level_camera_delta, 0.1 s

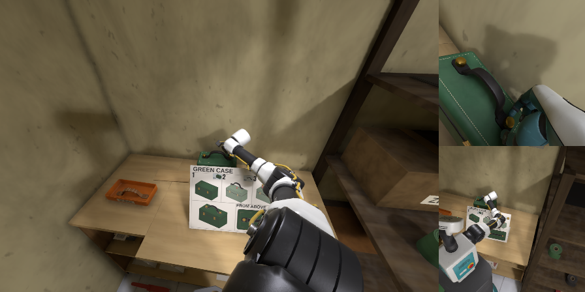R 63 623 727, 1 100 0, -21 0 98, 13, tips 15 27 124, 15 67 125, 6 43 72, -10 40 64, -22 39 58. Base. Head -54 37. Camera 1568, 0 60 80, 100 0 0

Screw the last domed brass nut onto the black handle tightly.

R501499501500465500500t500500500i500499500m500500502r500500501l500500502 B500500500
